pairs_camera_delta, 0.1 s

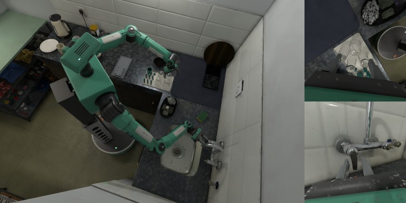R 442 334 1253, 74 60 -30, -66 56 -49, 35. L 150 -241 1411, -3 42 90, -87 43 -23, 77. Base. Camera 2223, 4 -42 -91

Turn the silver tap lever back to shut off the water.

R: position x=-1 y=-1 z=+0 rotation rx=+0.0 ry=-0.1 rz=+0.0 grip=+1 | L: position x=+0 y=+0 z=+0 | base forward=+0 left=+0 turn_left=+0.0
